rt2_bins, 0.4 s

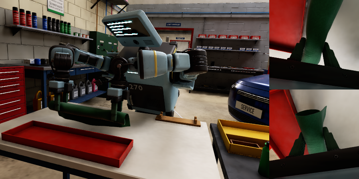R 600 -203 96, 7 1 -100, -99 -14 -7, 40. L 567 71 96, 6 0 -100, -99 -14 -6, 41. Base. Camera 1201 439 354, -89 -41 -19, -43 90 6

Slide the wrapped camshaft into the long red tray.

0 199 133 126 129 113 132 184 195 132 125 130 111 131 184 128 128 128
